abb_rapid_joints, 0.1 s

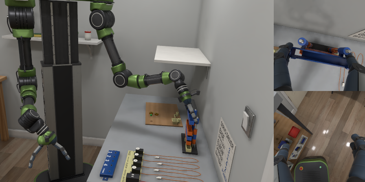R joints 4 -12 95 47 -65 62, 488 -168 810, 50 0 -87, 0 -100 0, 126, tips 0 -88 137, 12 87 139, -12 87 139. L joints 41 18 89 30 -70 103, 561 604 979, 20 40 -89, 90 -43 1, 126, tips 0 79 143, 12 -76 145, -12 -81 142. Torso joints 715. Base. Camera 1577 -265 1556, -84 42 -33, 43 90 5
T_ROB_R: MoveAbsJ [3.6,-11.8,95.0,47.0,-65.3,61.5], vmax, fine, tool0;
T_ROB_R: g_MoveTo 126.1;
T_ROB_R: Set_thumb [0.0,-88.1,137.5];
T_ROB_R: Set_index [11.5,86.6,138.7];
T_ROB_R: Set_middle [-11.5,87.1,138.6];
T_ROB_L: MoveAbsJ [41.3,18.4,89.1,29.8,-70.0,102.6], vmax, fine, tool0;
T_ROB_L: g_MoveTo 126.1;
T_ROB_L: Set_thumb [0.0,78.8,142.8];
T_ROB_L: Set_index [11.5,-76.1,144.6];
T_ROB_L: Set_middle [-11.5,-80.5,142.3];
Set_torso [714.8];
Set_base [0.0,0.0,0.0];

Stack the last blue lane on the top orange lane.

T_ROB_R: Set_thumb [0.0,-88.5,137.2];
T_ROB_R: Set_index [11.5,86.7,139.0];
T_ROB_R: Set_middle [-11.5,87.6,137.9];
T_ROB_L: MoveAbsJ [41.2,17.6,85.2,30.7,-65.9,100.1], vmax, fine, tool0;
T_ROB_L: g_MoveTo 125.0;
T_ROB_L: Set_thumb [0.0,57.0,149.9];
T_ROB_L: Set_index [11.5,-62.9,149.2];
T_ROB_L: Set_middle [-11.5,-62.7,148.8];
Set_base [0.0,-0.1,0.0];
